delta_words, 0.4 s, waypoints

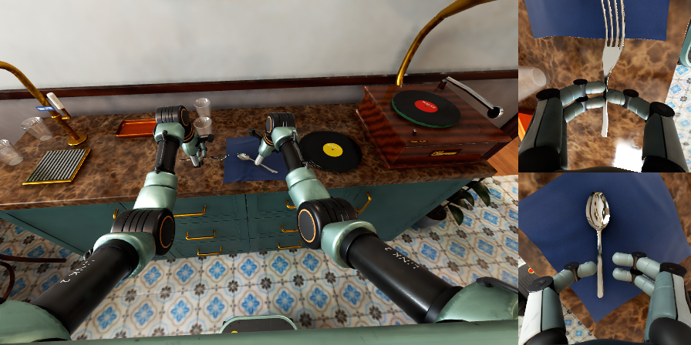R 8 611 565, -23 93 29, 46 -16 87, 20, tips 0 -19 129, 12 18 131, -12 18 130. L -217 592 546, 11 96 25, 5 24 -97, 1, tips 0 11 129, 12 -7 131, -12 -7 131. Base. Camera 1559, 0 78 62, 100 0 0

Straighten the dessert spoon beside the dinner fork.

R right 0 tipaway 0 open 1t500500500i500500500m500500500 L right 1 away 1 tipaway 0 close 1t500495499i500505496m500506496 B500500500
